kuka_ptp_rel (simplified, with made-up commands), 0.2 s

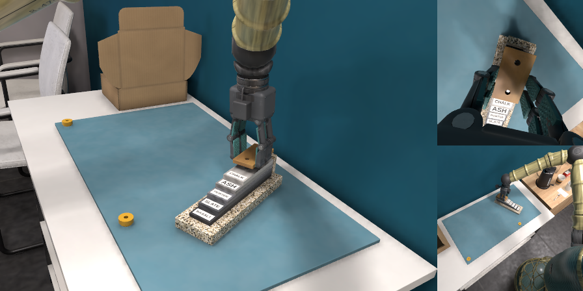R joints 146 51 11 105 -67 -56 -145, 685 -512 114, 4 -5 -100, -17 -98 5, 49. Torso joints 599. Base. Camera -57 -766 515, 82 37 -45, 43 -90 5

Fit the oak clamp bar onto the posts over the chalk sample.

PTP_REL {A1 -0.34, A2 0.01, A3 -0.14, A4 0.09, A5 -0.24, A6 0.48, A7 0.16}
GRIP(37.6)
